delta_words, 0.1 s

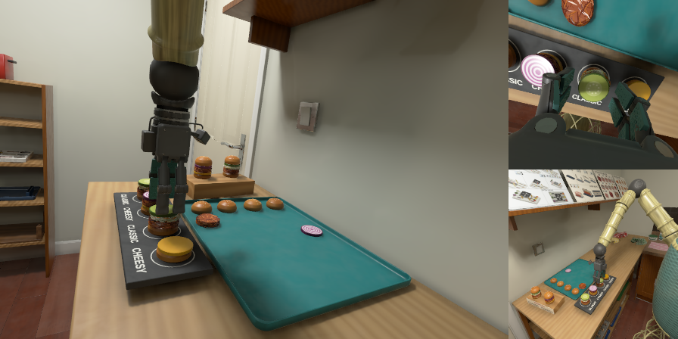R -149 189 513, 0 100 0, 48 0 -88, 71. Base. Camera 285, 3 21 98, 99 -14 0

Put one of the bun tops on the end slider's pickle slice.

R right 12 up 16 away 25 tipaway 0 B500500500
